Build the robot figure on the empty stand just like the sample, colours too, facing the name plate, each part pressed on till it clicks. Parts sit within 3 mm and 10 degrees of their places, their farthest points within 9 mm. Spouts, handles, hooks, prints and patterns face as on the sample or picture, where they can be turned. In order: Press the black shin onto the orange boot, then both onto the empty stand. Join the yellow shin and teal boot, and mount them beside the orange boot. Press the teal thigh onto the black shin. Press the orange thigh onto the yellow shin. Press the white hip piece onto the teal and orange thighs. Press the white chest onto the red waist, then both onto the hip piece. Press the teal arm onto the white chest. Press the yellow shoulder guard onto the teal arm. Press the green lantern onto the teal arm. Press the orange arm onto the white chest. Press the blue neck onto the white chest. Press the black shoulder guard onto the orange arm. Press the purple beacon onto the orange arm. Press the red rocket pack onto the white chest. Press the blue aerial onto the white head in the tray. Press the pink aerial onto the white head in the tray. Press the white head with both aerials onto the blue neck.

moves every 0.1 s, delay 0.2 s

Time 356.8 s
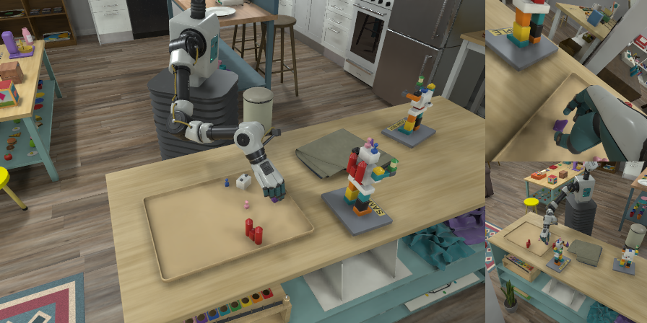C538 R528695458514599508554500416020t515522625i515571625m507544574r491540566l479539559e443664523

R499501501
hold
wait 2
Rt500506500i500496500
hold
Rt500506500i500496500
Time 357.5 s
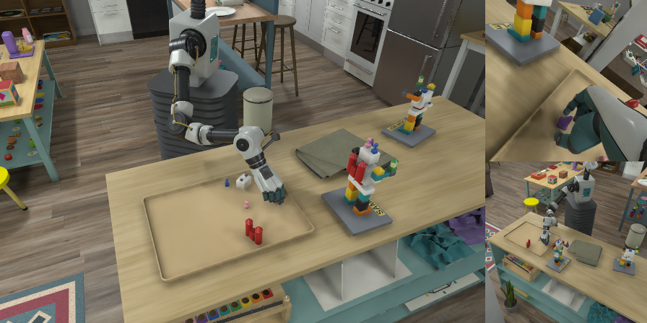C538 R528697458514599508554500416019t515523625i515571625m507544574r491540566l479539559e443665523

Rt500505500i500496500
Rt500505500i500496500
Rt500504500i500496500
Rt500505500i500495500
Rt500502499i500498499
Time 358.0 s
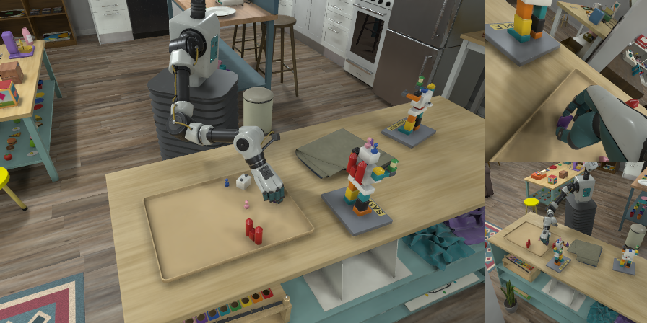C538 R528697458514599508554499416007t515532625i515565626m507544574r491540566l479539559e443665523

Rt501507498i501493498m500500499r499500499l500500499
Rt501513496i502488496m500500497r500500497l500500497
Rt501515495i502487496
Ri502487496m500500497r500500497
Ri502486496m500500497r500500497l501501498
Rm500500497l501501498
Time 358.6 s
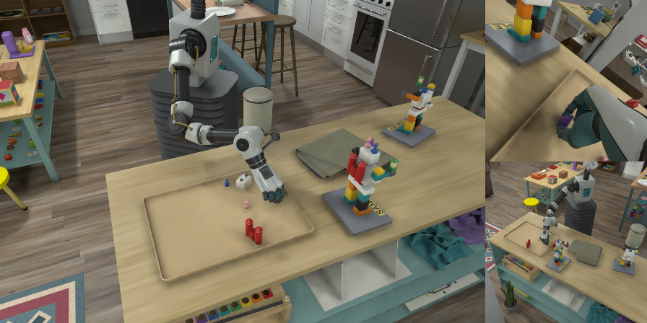C538 R528697458514599508554499416005t515534624i515563625m507544572r490540563l479539557e443665523

Rm500500497r500500497l501501498
Rm500500497r500500497l500500498
hold
Rm500500497r500501497l500500498
hold
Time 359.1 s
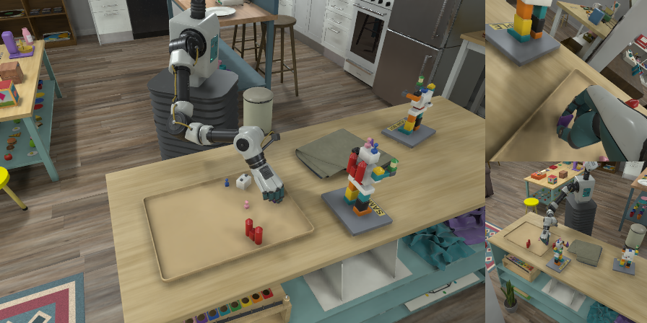C538 R528697458514599508554499416005t515534624i515563625m507544567r491540559l479540554e443665523

Rm500500497l500501498
R499493501
R499485501m500501498r499501499
R501473502
R503463505501499500500
R508455510503495501500
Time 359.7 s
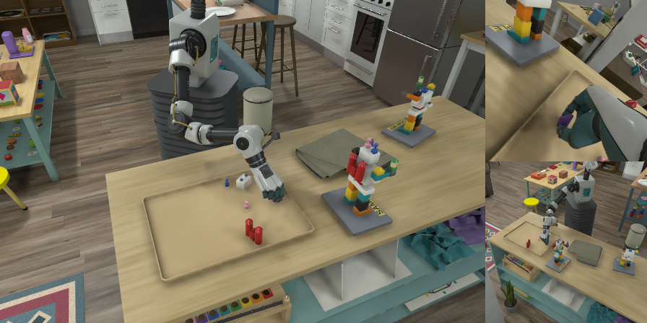C538 R527694458514599508554499416005t515534624i515563625m507544563r490542556l478541551e443663522

R514451518504489502500
R518451525505485502500
R518452528505482501500
R515453529504481501500
R512453528503480501500
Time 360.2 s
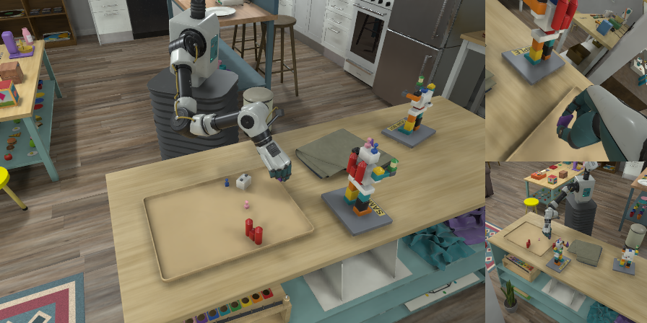C538 R534672466510598516566505425005t515534624i515563625m507545563r490542556l478541551e453656519

R510454528502480500500
R507456527501480500500
R505458525500481500500
R502462522499482499500
R500466519499484499500
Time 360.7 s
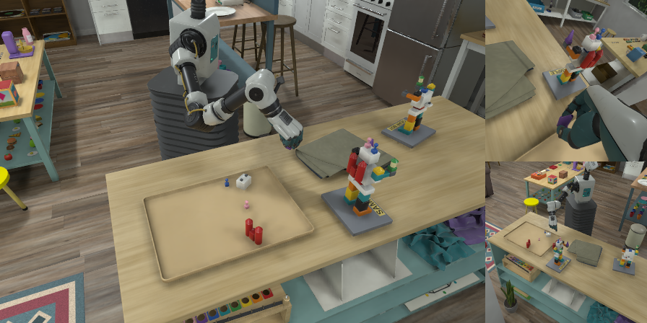C538 R539650480502598521587508452005t515534624i515563625m507545563r490542556l478541551e466649518

R499470517499486499500
R500478513499490500500
R500488508
R499496503500498500500
hold
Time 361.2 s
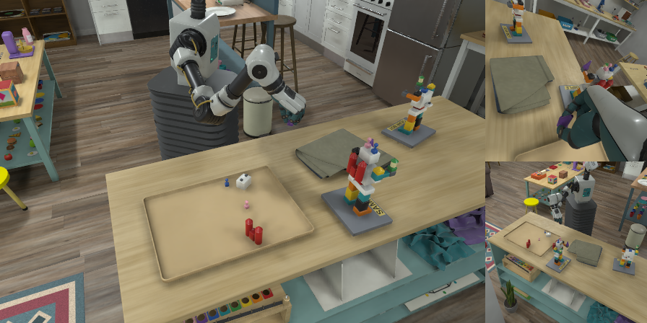C538 R539636487498598519596507474005t515534624i515563625m507545563r490542556l478541551e472643518

hold
hold
hold
B502500503
B508501513
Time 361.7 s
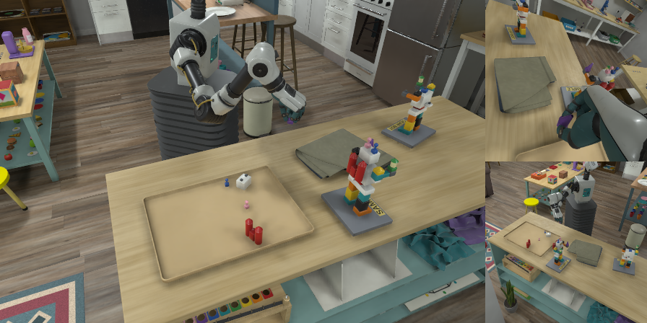C538 R539636487498598519597507475005t515534624i515563625m507545563r490542556l478541551e472643518

B517503528
B526505542
B533506553
B538508563
B541509569
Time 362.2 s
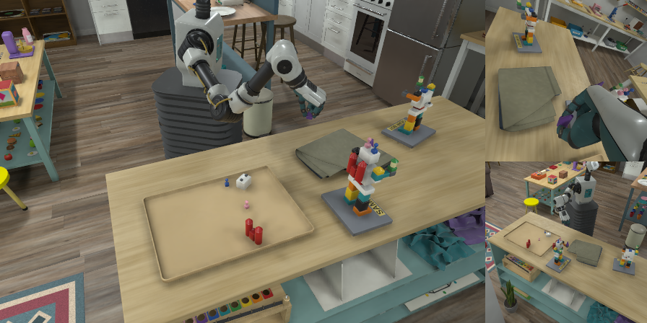C538 R572636501496598519599507489005t515534624i515563625m507545563r490542556l478541551e497643520

B543510572
B543509572
Rt502513496r500501499l500501500 B542509570
B538508563
B533507555
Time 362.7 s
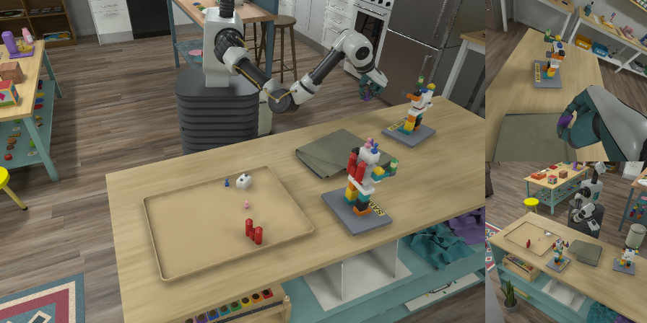C538 R623636534491598517599507513005t515534624i515563625m507545563r490542556l478541551e549643536

B525505543
B518503530
B509501515
hold
hold
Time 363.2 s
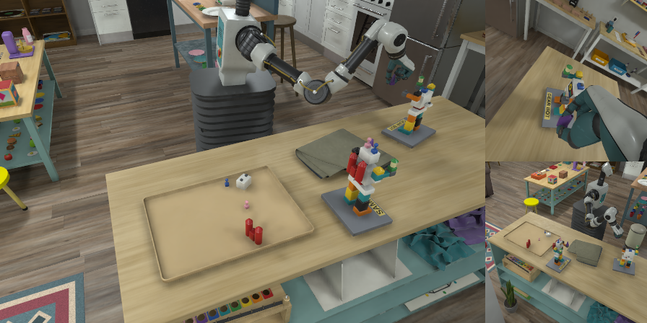C538 R648636559488598516596507527005t515534624i515563625m507545563r490543556l478542551e574643550

hold
hold
hold
hold
hold
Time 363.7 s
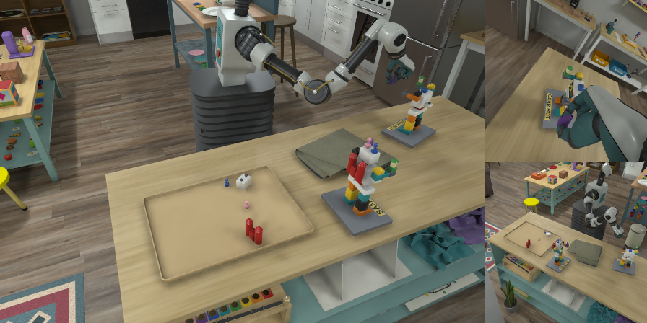C538 R648636558489598516596507527005t515534624i515563625m507545563r490543556l478542551e574643550

hold
hold
hold
R500498501
R508497499501497499500
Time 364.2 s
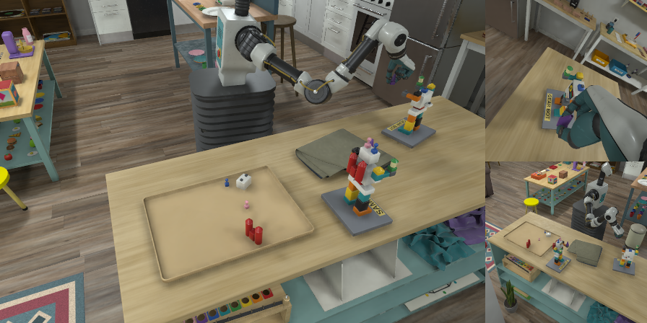C538 R648636558489598516596507527005t515534624i515563625m507545563r490543556l478542551e574643550

R517495497501494498500
R525495499502490496500
R529496502501487495500
R529497508500484495500
R527498513499483496500
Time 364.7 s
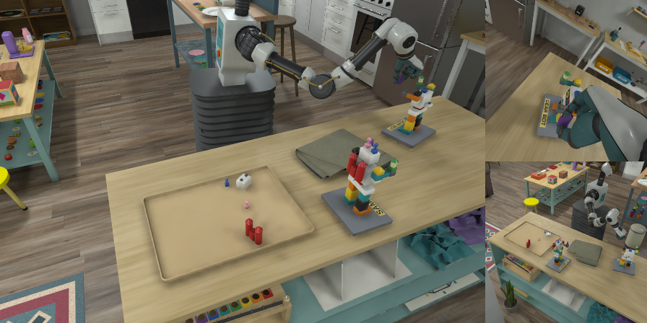C538 R657635557491598517592502539005t515534624i515563625m507545563r490543556l478542551e581637558

R520503516499485496500
R513508515499488497500
R505513509499493498500
R501514504
R498509500
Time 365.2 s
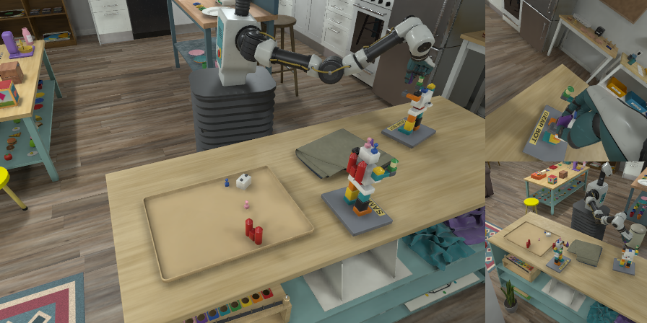C538 R667639563492599514581498559005t515534624i515563625m507545563r490543556l478542551e588628567

R498502500
hold
hold
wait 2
R497498501
hold
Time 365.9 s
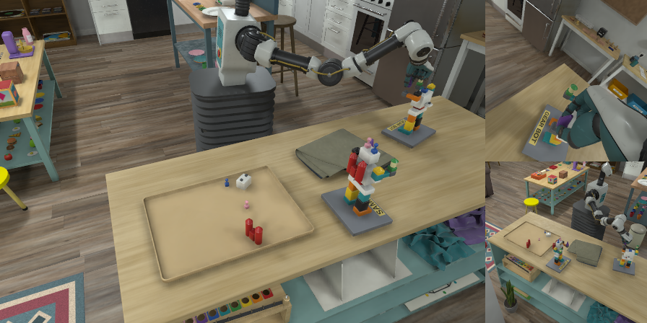C538 R667642563492599514581498559005t515534624i515563625m507545563r490543556l478542551e588630567

hold
hold
R497501501499501499500
R496504501499502499500
R497506500t501512496i502485495
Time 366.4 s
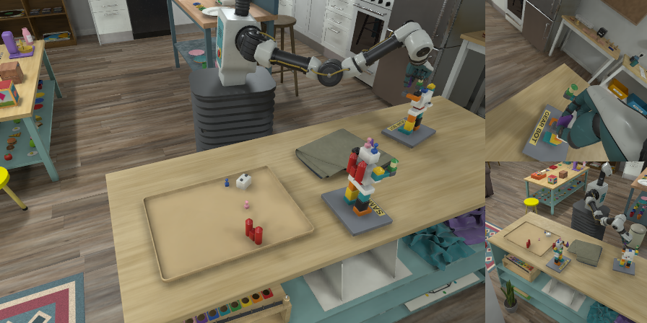C538 R667642563492599513581498559005t515534624i515563625m507545563r490543556l478542551e587631566

R498506500
R499505501
R498505502
R498503501
R498503501
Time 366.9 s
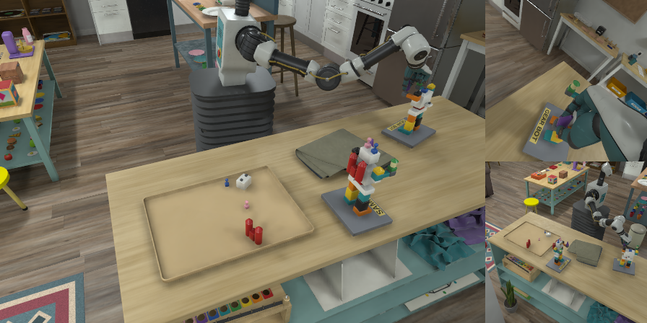C538 R667646563493599513582498558006t515533624i515563625m507545563r490543556l478542551e586635565

hold
hold
hold
hold
Rt500507498i501493498
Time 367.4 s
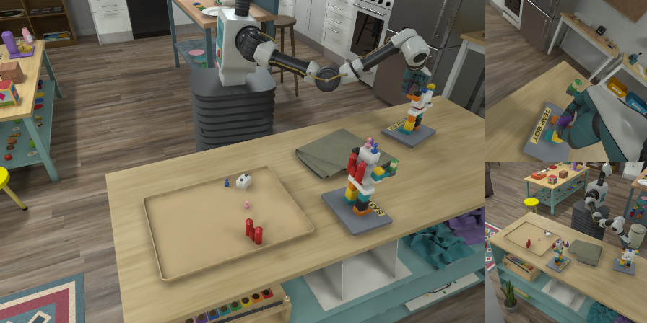C538 R667647563493599513582498558006t515533624i515563625m507545563r490543556l478542551e586636565

Rt500499500i500499500
Rt500498500i500502500
Rt500497500i500503500
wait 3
Rt500498500i500499500m500499503r500499502l500499501
Ri500499500m500499507r500498506l501498505
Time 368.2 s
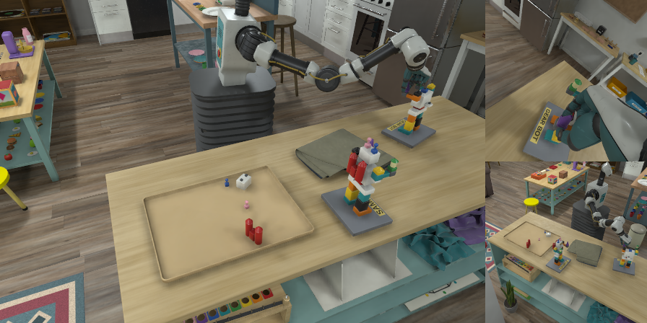C538 R667647563493599513582498558011t515529624i515566625m507545563r490543556l478542551e586636565

Rt500498500i500501500m500498507r500498506l500499503
R498497501i500501500m500500505l500499502
R498494501r500500502l500500502
R499493501m499500502r500500502
R500493501m499500502r500500502
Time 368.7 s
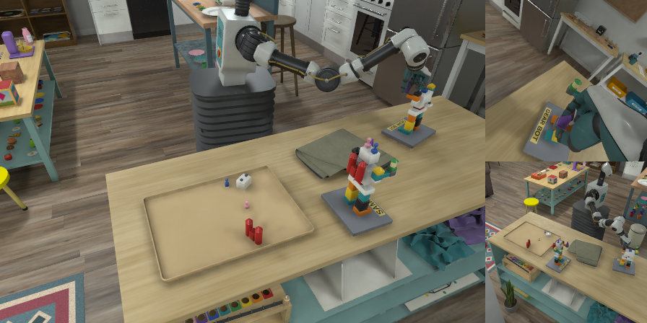C538 R667647563493599513582498558013t515527624i515567625m507543570r490540562l478540555e586635565

Rr500500502l500500502
R499497502m500500502r500500502
Rm500500502r500500502
Rm500500502l501500501
hold
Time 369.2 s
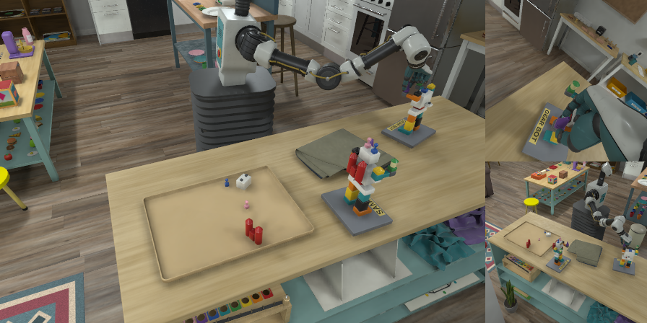C538 R667645563493599513582498558013t515527624i515567625m506543573r490540565l478540558e586634566

Rt501504500i500496500r500500501l501499502
hold
R499497500501500500500t500504500i500496500l500499501
Rt500504500i500495500
Ri500495500
Rt500504500i500495500
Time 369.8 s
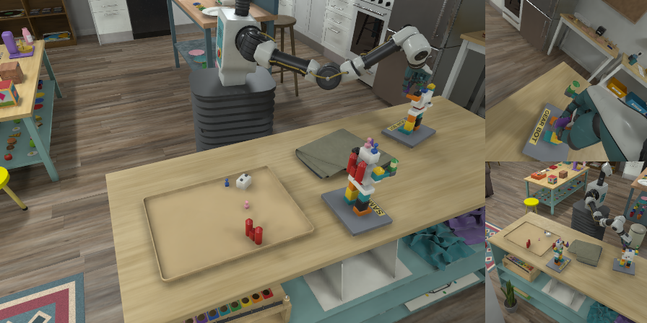C538 R668645563493599514582498558006t515532624i515563625m506543574r490540566l479539560e586633566

Rt500503499i500496499
Rt501511496i502489496m500500498r500500497l500500498
R498499501t502518493i503482492m500500497l501500497
R498503501t502520493i503482493m500500497r500500497
R498506501t502520493i503482493m500500497r500500497l501501497
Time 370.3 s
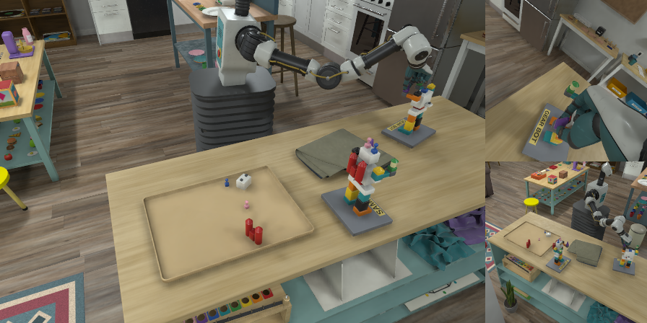C538 R668645563493599514582498558003t515533624i516559625m506543572r490540564l478539558e586633566

R498509501m500500497r500500497
R499512501m500500497l501500498
R499512501m500500497r500500497l500500498
R500513500
Rm500500497r500501497l500500498
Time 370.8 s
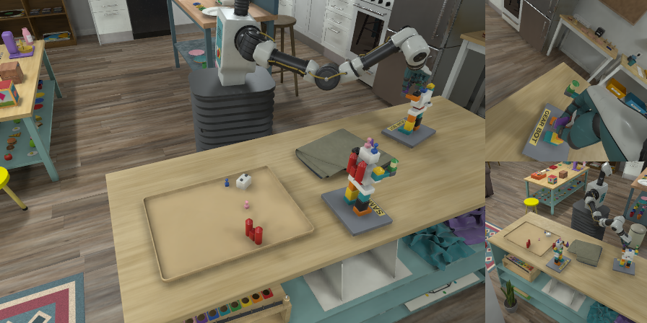C538 R667646563494599514582496558003t516534624i516559625m506544568r490540561l479540555e586635565

hold
Ri503481493m500500497r500501498l500501498
hold
R500512501
R500513501t501523492i504478491m500501499r499501499l500501499
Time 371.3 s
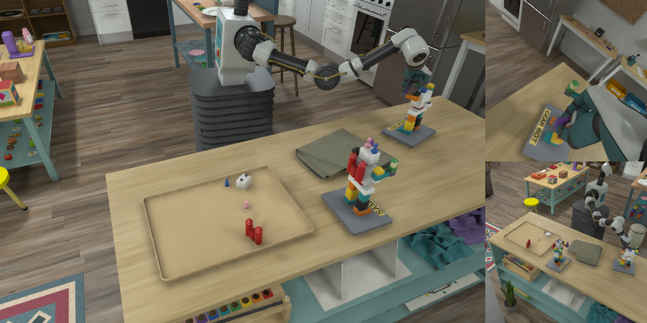C538 R667646563494599514582496558003t516534624i516559625m506544564r490541557l478541552e586635565

R500515501t501523491i504477490
Rm500501499
Rt501524491r500501499
R500514501
hold
hold
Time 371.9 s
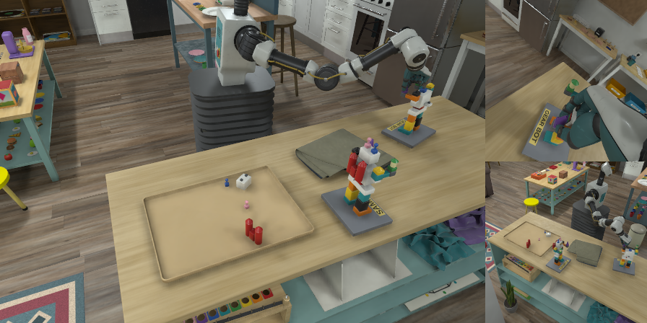C538 R667647563495599514582496557003t518534624i521559625m506545563r490543556l478542551e586635565

R500508501t499522492i498479491
R500503501t499521492i498480491
R499500501t500520493i500480492
R499498501t501519493i503482493
R499498501t501518494
R498498501t501516495i503484494
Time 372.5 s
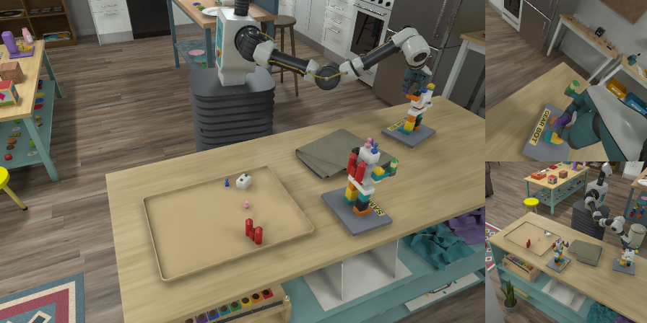C538 R667646563493599514582497558003t516534624i516559625m506545563r490543556l478542551e586634566

Rt501515495i503485495
Rt501514495i502486495
R498498501t501513496i502487496
Rt501512497i502488496
hold
Rt500506498i500493498
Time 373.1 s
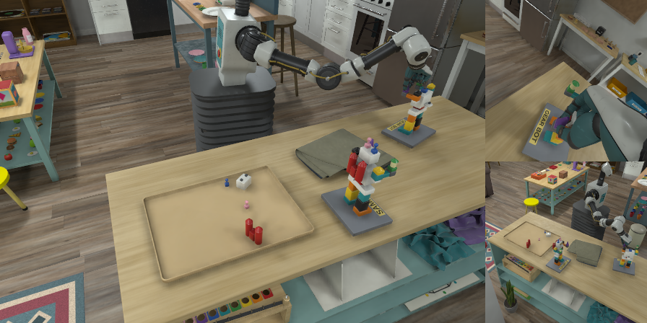C538 R667645563493599514582498558004t516534624i516560625m506545563r490543556l478542551e586634566

Rt500500499i499500500
Rt500498500i499502500
Rt500496500i500504500
Rt500494500i500505499m500500502r500499502l500499501
Ri500505500m500497504r500497503l501497503
Rm500499507r500498506l501498505
Rm500500506r500499504
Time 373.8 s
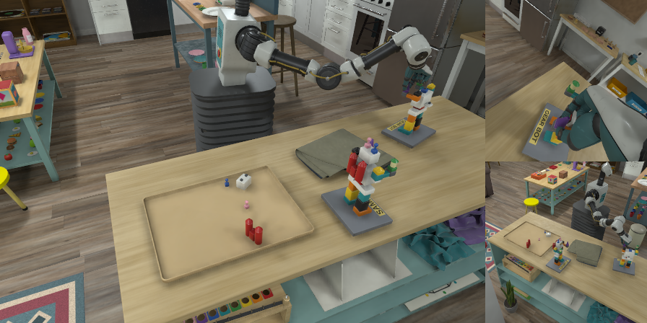C538 R667645563493599514582498558012t515527624i515566625m507544565r490541557l478540552e586634566

Rm500500503r500500503l500500502
Rm500500502r500500502l500501503
R498495501m500500502r500500502
R498488501r500500502
R498479501m500500502r500500502l500500502
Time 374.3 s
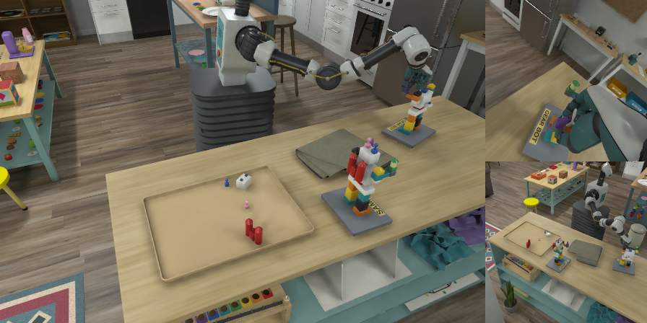C538 R667645563493599514582498558014t515526624i515568626m507543570r490540562l478540557e586634566

R498471501m500500502r500500502
R498468501m500500502r500500502
R497466502l501499501
R495471502
R493478503
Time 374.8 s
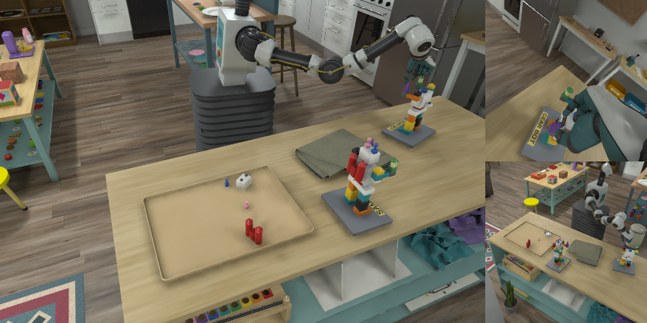C538 R667634563493599514582498558014t515526624i515568626m507543573r490540565l478540559e589624568

R493487503
R496493503
hold
hold
hold
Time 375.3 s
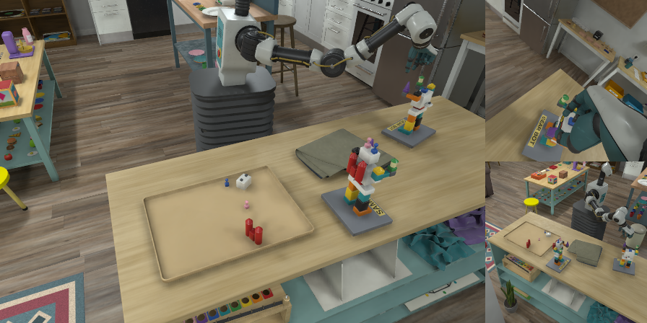C538 R666626563493599514582498558014t515526624i515568626m507543574r490540566l479539560e590621569

hold
Rt500496501i500505501m499500505
Rt499484503i501517502m499504522
Rt499471502i504529501m498527544
Rt500467498i507531498m498551545
Rt501476496i506522496m500554528
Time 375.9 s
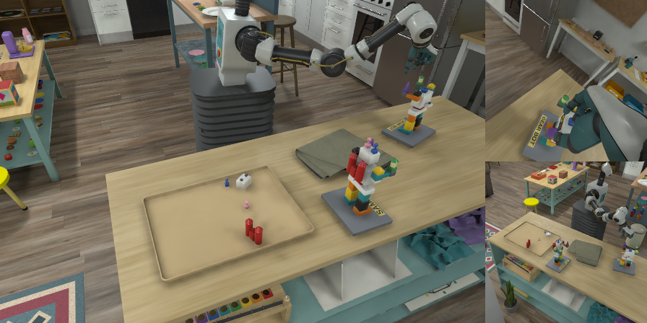C538 R666626564493599514582498558039t514511627i516584628m505547597r490540566l479539560e590621569

Ri505510497m502540509
Rm502520501
Rm501508500
hold
B500499495
